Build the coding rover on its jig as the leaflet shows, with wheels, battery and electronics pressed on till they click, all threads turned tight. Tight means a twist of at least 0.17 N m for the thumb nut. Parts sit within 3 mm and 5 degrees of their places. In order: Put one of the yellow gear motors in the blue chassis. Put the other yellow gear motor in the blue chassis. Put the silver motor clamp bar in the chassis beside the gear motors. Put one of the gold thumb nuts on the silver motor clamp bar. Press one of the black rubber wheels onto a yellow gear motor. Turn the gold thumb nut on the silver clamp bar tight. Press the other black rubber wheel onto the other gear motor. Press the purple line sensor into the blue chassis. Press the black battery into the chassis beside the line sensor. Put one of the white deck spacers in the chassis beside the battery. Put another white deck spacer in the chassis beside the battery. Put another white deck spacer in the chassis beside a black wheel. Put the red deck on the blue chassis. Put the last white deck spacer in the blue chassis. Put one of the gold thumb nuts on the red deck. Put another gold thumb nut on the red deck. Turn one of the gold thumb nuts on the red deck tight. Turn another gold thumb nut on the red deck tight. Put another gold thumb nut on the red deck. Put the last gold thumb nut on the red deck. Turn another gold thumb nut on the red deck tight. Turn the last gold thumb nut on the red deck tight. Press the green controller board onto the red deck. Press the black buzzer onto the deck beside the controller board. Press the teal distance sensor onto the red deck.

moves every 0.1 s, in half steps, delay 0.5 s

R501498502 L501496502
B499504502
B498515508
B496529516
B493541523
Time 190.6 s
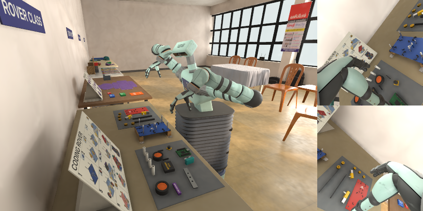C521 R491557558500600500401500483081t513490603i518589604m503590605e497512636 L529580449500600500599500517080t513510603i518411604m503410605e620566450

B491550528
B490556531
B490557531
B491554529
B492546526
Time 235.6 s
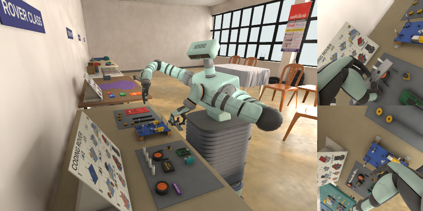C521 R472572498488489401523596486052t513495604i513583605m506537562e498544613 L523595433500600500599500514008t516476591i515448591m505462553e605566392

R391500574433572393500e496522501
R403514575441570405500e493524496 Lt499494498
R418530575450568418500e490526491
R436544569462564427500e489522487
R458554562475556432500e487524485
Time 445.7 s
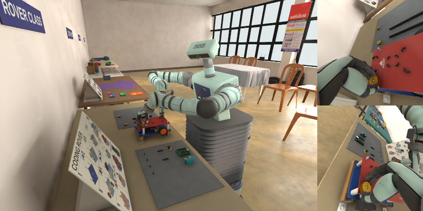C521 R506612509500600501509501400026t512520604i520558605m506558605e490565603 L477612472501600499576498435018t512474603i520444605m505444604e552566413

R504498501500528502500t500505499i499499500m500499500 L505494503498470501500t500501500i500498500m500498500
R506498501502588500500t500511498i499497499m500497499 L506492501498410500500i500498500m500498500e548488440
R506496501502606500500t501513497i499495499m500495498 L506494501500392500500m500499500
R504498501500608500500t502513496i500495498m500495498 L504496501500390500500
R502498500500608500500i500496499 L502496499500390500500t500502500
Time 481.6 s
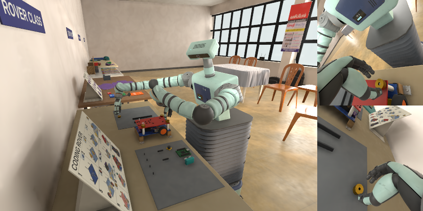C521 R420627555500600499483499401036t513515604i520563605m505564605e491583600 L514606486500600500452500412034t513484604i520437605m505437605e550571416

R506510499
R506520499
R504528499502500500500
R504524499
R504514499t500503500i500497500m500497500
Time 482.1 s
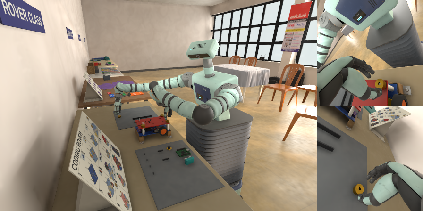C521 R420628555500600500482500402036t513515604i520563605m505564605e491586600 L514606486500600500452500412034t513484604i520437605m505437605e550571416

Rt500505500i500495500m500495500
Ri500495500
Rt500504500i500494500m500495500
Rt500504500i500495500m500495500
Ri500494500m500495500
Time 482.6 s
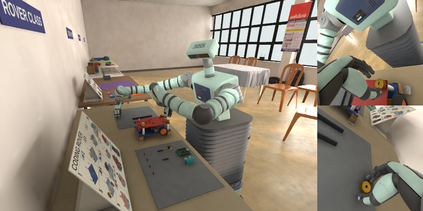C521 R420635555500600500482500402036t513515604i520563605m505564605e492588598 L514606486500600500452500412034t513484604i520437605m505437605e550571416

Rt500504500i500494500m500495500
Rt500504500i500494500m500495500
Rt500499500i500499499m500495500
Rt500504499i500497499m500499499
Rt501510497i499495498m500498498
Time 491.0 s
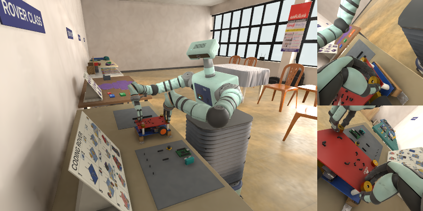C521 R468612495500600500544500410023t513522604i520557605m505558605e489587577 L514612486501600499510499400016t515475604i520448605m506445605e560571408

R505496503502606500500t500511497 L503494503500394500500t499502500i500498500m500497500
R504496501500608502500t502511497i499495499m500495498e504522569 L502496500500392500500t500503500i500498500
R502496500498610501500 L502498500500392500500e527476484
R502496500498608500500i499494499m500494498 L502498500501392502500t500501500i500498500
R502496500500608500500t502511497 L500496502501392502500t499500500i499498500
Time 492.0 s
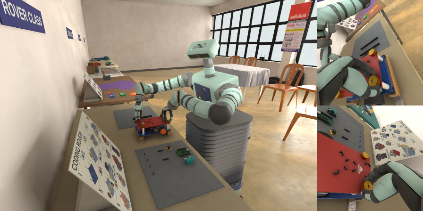C521 R469613495500600501456501410017t513525604i519554605m505556605e489586587 L514612486501600500584499445026t514481604i520442605m506441605e563565406

R503494503502470500500t499498500i499501500m500502500 L500496502496530501500t502490497i499504498m500503498
R503496503502410500500t500498500i499502500m500502500 L501498502498588500500t501489497i499504499m500504498
R501496502500392500500 L502498500500608500500t501489497i499504499m500504499
R501496502500390500500 L500496498500612500500i500505499
R500496502498390500500 L500496500500610502500t500489497i500506499m500506499
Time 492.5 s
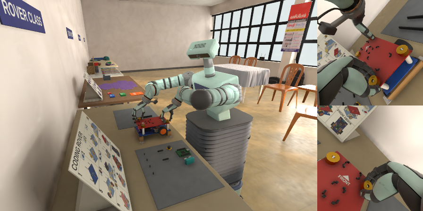C521 R468612495500600500402500478020t513524604i520555605m506557605e488579575 L513612486500600502595500531021t512478604i520445605m505444605e546554421

R500496502498390500500i500499499 L500498500500610502500
R500496502498390500500t500499500i500501500m500499500 L498496500502610500500t500488497m500506498
R500498502498390500500i501500500m500498500 L498496500502608500500
R500496500498390500500 L498498501502610500500
R502496500500392500500t500504500i501496500m500495500 L500496502502610499500t499494498i499503499m500503499
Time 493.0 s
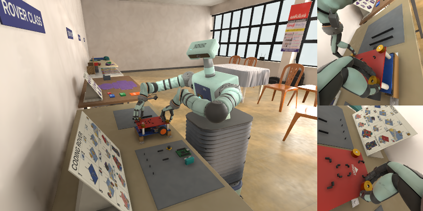C521 R469612495500600501462501408024t513522604i519557605m506559605e489586587 L514612486501600499580499441018t513476604i520446605m505445605e563565405

R502498500500392500500t500501500i500499500m499500500 L500496502500610498500t499500500i500501500m500500501
R502498500498416500500t500505499i500498499m500498499 L499496504500586500500t499501500i500499500m500499500
R504496501500460502500t501509498i499497499m500497499 L501496504502542500500t500501500i500498500m500498500
R505496503501490502500t501512497i499495499m500495498 Lt500502500i500498500m500497500
Li500498500m500497500
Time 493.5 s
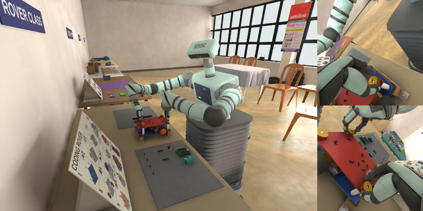C521 R468612495500600500561500421023t513522604i520557605m506557605e489584572 L514612486500600499489499401018t514476604i520446605m506445605e557571410

Rt500508498i500497499m500496499 Lt500502500
Lt500501500i500498500
R504496501500508500500 L502496500500492500500
R504496501500548500500 L502496500498454500500t499500500
R504496501502588500500 L502496500498412500500
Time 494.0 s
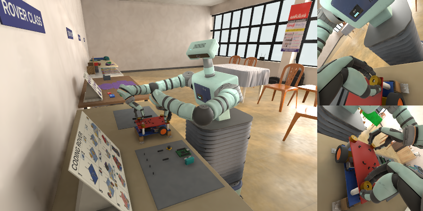C521 R468613495500600499587500450018t513524604i520554605m505555604e490579562 L513612486500600500452500412024t514479604i520443605m506442605e550572416

R501496502500606500500e498540586 L502496500500394502500
R501496502498610501500t502510497m499495498 L502496500500392502500
R501496502498610501500t502512497i499496499m499494498 L502498500502392500500t500501500i500499500e537474476
R501496502498610500500 L501496502502392500500
R501496502498608500500i499495499m500493498e499490522 L501496502500392500500
R502496500500608500500 L501496502500392502500t500498500i500502500m500501500
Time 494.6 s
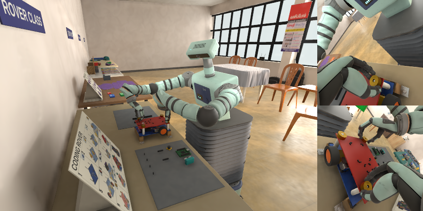C521 R468613495500600501556501417018t512524604i520554604m506555605e489585576 L513612486501600499496499400026t513480604i520442605m506441605e559570408

R502496500500608500500 L500496502500390502500t500496500i499503500
R502496500498610500500t501508498i499496499m500495498 L500496502500390500500t500498500m500502500
R502496500498610500500t500503499i500499499m500498499 L500498502500390502500t500496500i500505500m500505500
R501496502500594502500t500499500i500501500m500501500 L500498502498406501500t500499500i500501500m500501500
R501494502501516502500t500499500i500502500m500502500 L500496502498484501500t500494499i500503499m500502499
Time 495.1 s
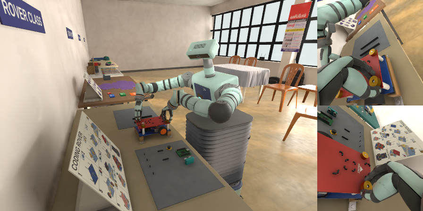C521 R469613495500600501456501410017t513525604i520554605m505556605e489584587 L514612486502600499584498446027t513481604i520441605m506441605e561562407

R504494501502434500500t500499500i500502500m500502500 L502496500498566500500t502489497i499504498m499503498
R504496501500398500500t500499500i500502500m500502500 L502498499498600500500t502486496i499505498m499505498
R502496500500390500500 L502498499500608502500
R500496500498388500500t500499500i500501500 L500498500500612500500t499489497i500505499m500506498
R500496502498390500500e508528508 L498496500500612500500
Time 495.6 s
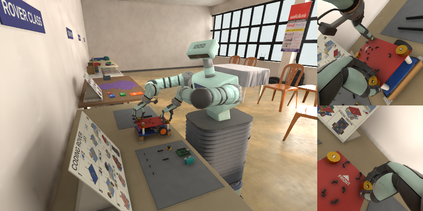C521 R468612495500600500402500478020t513523604i520555605m505557605e487577576 L513612487500600501595499531021t512478605i520445605m506444605e547553420

R500496502498390500500t500498500 L498496500502608500500t498489497
R500498500499390498500t499499500i500499500m500498500 L498496500502608500500i499504499m500505499e490532506
R500498500499392498500t500503499i499500500 L498496501502610500500
R500496500498392500500t499502500i500499500 L498496501502610499500t498492498i499503499m500503499
R502496500498392500500t500504500i500497500m500496500 L498496501502610499500t499497499i500501499m500501499
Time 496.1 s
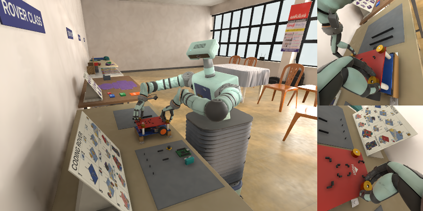C521 R469612495499600502462501407024t513522604i520558605m505559605e489585587 L514612486502600499580498440016t515475604i520447604m505445604e563564405

R502498500500406500500t499499500m500496500 L497496503502596500500t500501500i501500500m500500499
R502498500500484502500t499499500i500497501 L499494504502518500500t499502500i500499500m500499500
R504496501501566502500t499503499i500501500m500499499 L501494504500434500500t499502500i500499500m500498500
R505496505501602502500t500509499i499499500m500498499 L503494505498398500500t499502500i499499500m500497500
R503496505500610500500t501514497i499497499m500496498 L503494503500392500500
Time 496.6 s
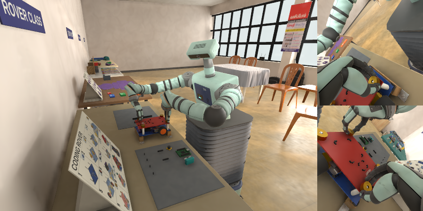C521 R468612495500600500561500421023t514522604i520558605m505557605e489583570 L514612486501600499489499401016t516475604i520447605m505445605e555571411

R503496503498610500500t502514497i499496499m500494498e503512564 L502496500502392500500m500499500
R502496500498610501500i500495499m499491497 L500498500502392500500m500501500
R502496500498610501500m499490497 L502498500500392500500t499501500i500498500m500500501
R502496500498610500500 L501496502500392500500t497500500m501501501
R502498500500608500500i499495498 L498496501500390502500t498497499i500501500m501500500
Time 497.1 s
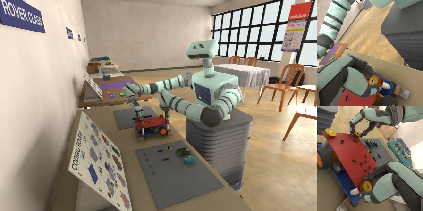C521 R468613495499600501538501407020t512523604i520555605m505555605e489585581 L513612486501600498517498401022t515479604i520444605m505443604e562568406

R501498502500608500500t501509498i499496499m500493498 L498496501500390502500t499492498i500504499m500502499
R501496502500610502500t500503499i500499500m500498499 L500496502500390502500t500488497i499506499m500504498
R501496502500594502500t500499500i500501500m500501500 L501498502498406501500t500503501i500499501m500504501
R503494503500516502500i500501500m500502500 L500498502498484501500t501500500i499500500m500500501
R503494503502434500500t500498500i500502500m500502500 L500498502498564500500t501495499i499503499m500502499
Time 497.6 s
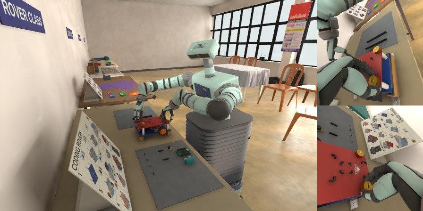C521 R468613495501600501438501421017t513525604i520554605m505555606e488580585 L514612486502600500593498464024t514479604i520443605m505442605e558560409

R504496501502398500500t499498500i500502500m500502500 L502498500500600498500t502487497i499505499m500504498
R502496500500390502500t499497500i500502500m500502500 L502498499500610500500t501488497i500505499
R502496500498388501500t500498500m500502500 L502498499500612500500i500505499m500505498
R500494502498390500500e508528510 L500498500500610500500t499490497m499506498
R498496501498390500500t500499500 L498496500502608500500t498490497i499506498
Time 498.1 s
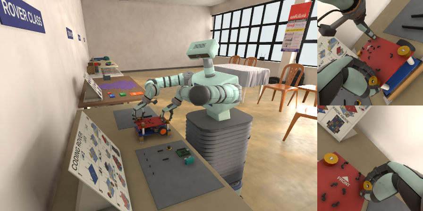C521 R468612495501600500406501465021t513524604i520556605m505557606e487577580 L513612487500600501598499519021t513477604i520444605m506444606e550556416

R500496500498390500500t500501500m500499499 L498496500504608501500
R502496500498392500500i500498500m500497499 L498496501504610501500i499505499
R502496500498392500500t500503500i500497500m500496499 L498496501502610500500t498492498i500503499m500504499
R502500500500390500500t500504500i500495500m500495500 L497496503502610499500t499497500i500501500m500501500
R502500500500406500500t500501500i500498500m500498500 L497496503502594499500t500501500i500499500m500499500
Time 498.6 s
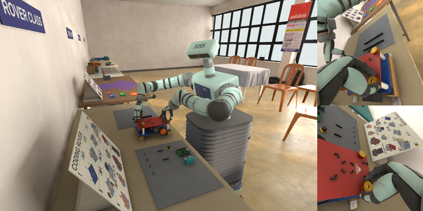C521 R468612495500600502482502402026t513521604i520559605m505560606e489584586 L514612486502600498566498425016t515474604i520446605m505444604e564563405

R502498500500484500500t500504499 L499494504502518500500m500498500
R503496503501566502500t500509498i499498499m500499499 L501494504500436500500t499501500i500498500m500497500
R505494503501602502500t501514496i499495498m500496498 L503494505498398500500t499501500
R505494503500610502500 L503494503500392500500m500499500
R503496503498610501500t503513496i499493498m500494498e502508566 L502496500501392502500t500500499
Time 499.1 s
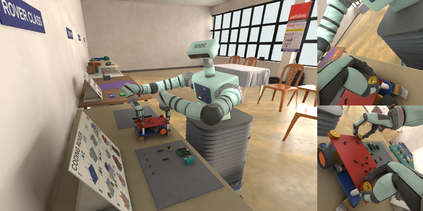C521 R468612495500600500576500435021t513522605i520555605m505555605e489580565 L514612486500600499470500405017t516476604i520446605m505445605e552570413

R502496500498610500500t503512497 L502496500500392500500t500499499m500501500
R502496500498610500500 L501496502500392500500
R504496501498608501500 L500498502500390502500t498500501m501501501
R502494500500608502500 L500496502501390502500t498497500i500501500m501501500
R502494499500610500500t503509498i499495499m500496499 L500496502501390502500t499492498i499504499m500503499
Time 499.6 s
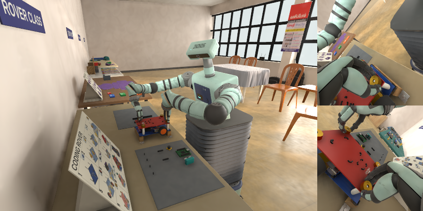C521 R468613495499600501517501402018t511525604i520555605m505555604e489584585 L513612486501600499537499407023t515478604i520444605m505442605e564563405

R502496499500610502500t501503500i500498500m500499500 L498498500498390500500t501487497i499507499m500506498
R502494500500602502500t500499500i500501500m500501500 L500498500498398500500t501488497
R502494500500564502500i500501500m500501500 L500496500498438501500
Rt500498500i500502500m500502500 L500496500496478501500t502488497i499506499m500505499
R502496500501504502500t501498500i500503500m500503500 L500498500m500506498
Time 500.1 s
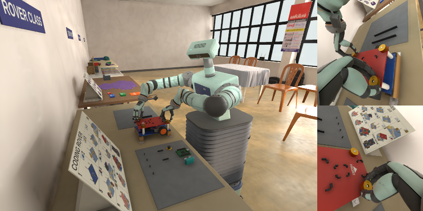C521 R468613495501600501424501435017t512525604i520555605m505555605e487577583 L514612486501600501599499485021t513477604i520444605m505443605e554556413

R502496500
Ri500501500m500501500
Rt500498500
Rt501498500
R502496500500474500500m500501500 L501498502500524500500
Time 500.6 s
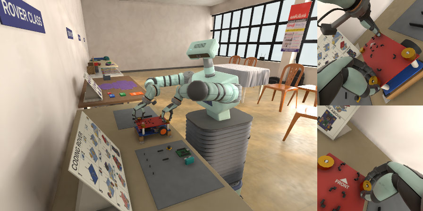C521 R468612495500600500401500489022t511523604i520557605m505556605e487571573 L514612486500600501590500543018t512476604i520446605m506444605e544547426

R502496500500430498500 L501498502502568500500
R504496501500402500500 L502498500502598499500
R502494500498392501500i500501500 L502498499500608500500
R501496502498390500500 L502498500500610502500
R499496504500392500500 L500500500500612500500
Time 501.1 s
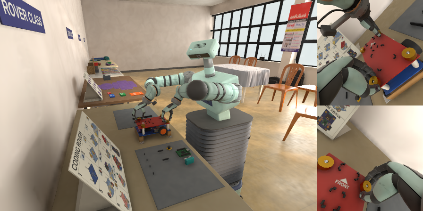C521 R468612495500600500402500482026t512520604i520559605m505558605e487572574 L513612486500600500593500535017t513476604i519447605m506445605e545548423

R500496502498392500500e505528495 L500498500502610500500t499488497i500505498m499504499
R500498500498392500500 L498498500504608501500
R500498500500390500500t500502500i500499500 L498498500502608500500
R500496500500390500500t501506499i499497500m500498500 L498498501502610500500t497488496
R502498500498392500500t500505500i500495500m500496500 L499498504502610499500t498494498i499503499m500502499
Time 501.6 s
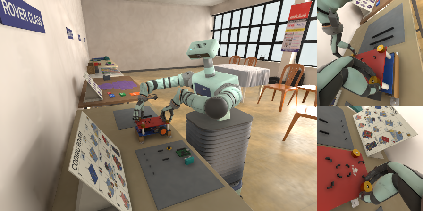C521 R469612495500600501462501407027t513520604i520559605m505559605e488581588 L514612486502600498580498440017t515475604i519447605m506445604e563561406

R502500500498392500500t500504500i500495500 L499498504502610499500t500501500i500501500m500501500
Rt499499500i500496500m500496500 L499496504502560500500t500501500i500499500m500499500
R504496501501530502500t499503499i500499500m500500499 L501494504500470500500t499502500i500499500m500498500
R506496501503590503500t499508498i499498499m500498499 L503494503498412500500t499502500i500498500m500497500
R503496503500606502500t501514496i499496498m500497498 L503494503500394500500t499502500i499498500m500497500
